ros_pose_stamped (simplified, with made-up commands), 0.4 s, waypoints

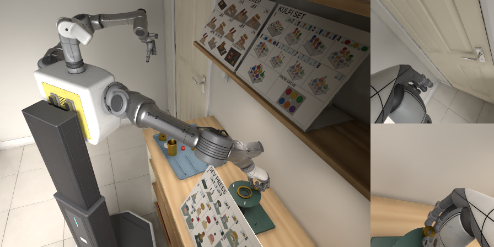R 318 -748 118, 1 0 -100, 31 -95 0, 16, tips 16 35 134, 26 67 135, 6 67 135, -11 44 68. L 661 82 488, 0 0 -100, -94 -35 0, 104, tips 9 10 133, 25 -112 135, 6 -113 135, -11 -113 131. Base. Camera -555 -843 1083, 70 39 -59, 49 -87 1
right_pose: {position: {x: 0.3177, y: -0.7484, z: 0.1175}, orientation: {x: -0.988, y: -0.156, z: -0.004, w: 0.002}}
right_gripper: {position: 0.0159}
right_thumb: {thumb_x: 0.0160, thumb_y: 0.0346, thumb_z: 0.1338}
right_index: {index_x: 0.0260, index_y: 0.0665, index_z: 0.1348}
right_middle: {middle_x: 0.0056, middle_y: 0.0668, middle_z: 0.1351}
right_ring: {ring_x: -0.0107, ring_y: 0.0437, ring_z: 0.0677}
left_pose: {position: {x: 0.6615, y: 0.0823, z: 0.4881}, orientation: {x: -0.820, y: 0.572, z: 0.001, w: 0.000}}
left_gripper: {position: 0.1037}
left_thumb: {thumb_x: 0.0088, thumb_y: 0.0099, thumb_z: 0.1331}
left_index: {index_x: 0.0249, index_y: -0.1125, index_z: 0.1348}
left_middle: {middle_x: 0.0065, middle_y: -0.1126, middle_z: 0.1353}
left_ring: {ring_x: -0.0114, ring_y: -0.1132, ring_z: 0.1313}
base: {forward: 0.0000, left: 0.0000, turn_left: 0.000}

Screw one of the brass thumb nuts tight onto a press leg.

right_pose: {position: {x: 0.3176, y: -0.7491, z: 0.1180}, orientation: {x: -0.992, y: 0.127, z: -0.001, w: 0.001}}
right_gripper: {position: 0.0009}
right_thumb: {thumb_x: 0.0189, thumb_y: 0.0679, thumb_z: 0.1199}
right_index: {index_x: 0.0231, index_y: 0.0510, index_z: 0.1297}
right_middle: {middle_x: 0.0055, middle_y: 0.0500, middle_z: 0.1271}
right_ring: {ring_x: -0.0107, ring_y: 0.0447, ring_z: 0.0626}
left_pose: {position: {x: 0.6618, y: 0.0821, z: 0.4878}, orientation: {x: -0.820, y: 0.572, z: 0.001, w: 0.000}}
